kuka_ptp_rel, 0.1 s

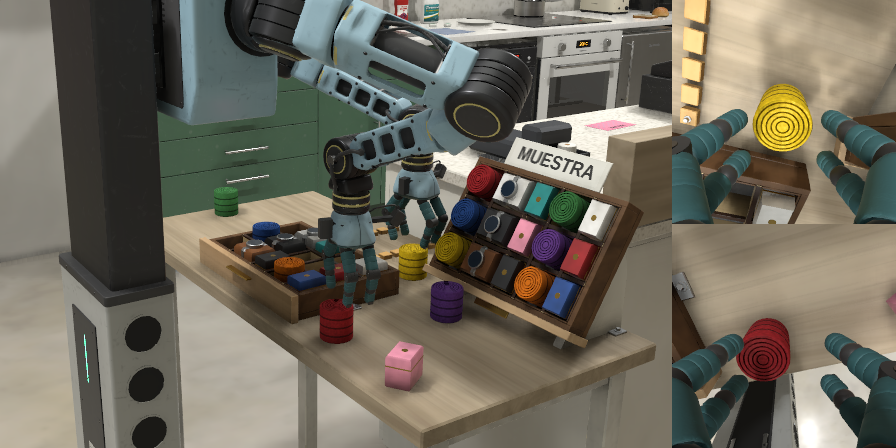R joints 67 51 -124 134 -140 67 22, 225 -159 95, 0 1 -100, -23 -97 -1, 60, tips 19 -38 131, 19 38 131, -19 38 131, -19 -38 131. L joints 67 6 -100 59 -104 68 -16, 495 13 85, 0 0 -100, 28 -96 0, 54, tips 18 36 131, 19 -35 131, -19 -35 131, -19 35 131. Torso joints 812. Base. Camera -554 -1282 662, 53 79 -32, 83 -55 1

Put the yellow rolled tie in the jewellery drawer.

R: PTP_REL {A1 -0.83, A2 6.92, A3 0.54, A4 0.72, A5 -0.50, A6 -1.56, A7 -12.57}
R: GRIP(60.2)
L: PTP_REL {A1 0.07, A2 0.07, A3 0.01, A4 0.17, A5 0.01, A6 0.07, A7 0.08}
L: GRIP(54.8)
